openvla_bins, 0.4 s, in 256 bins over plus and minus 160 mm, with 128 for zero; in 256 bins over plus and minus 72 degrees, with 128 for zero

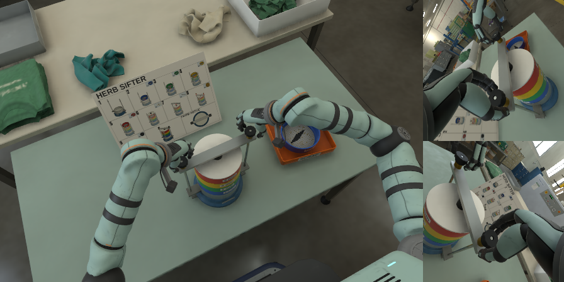R 113 -28 855, 4 46 88, -86 -44 27, 39, tips 12 13 104, 18 65 106, 3 65 105. L -81 58 818, 2 47 88, -58 73 -37, 39, tips 14 -13 105, 18 -65 105, 4 -64 105. Base. Camera 1062, -3 -46 -89

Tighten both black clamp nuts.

129 128 128 125 89 53 121 128 128 128 128 128 128 128 128 128 128 128 129 125 89 53 120 128 127 128 128 128 128 128 128 128 128 128 128
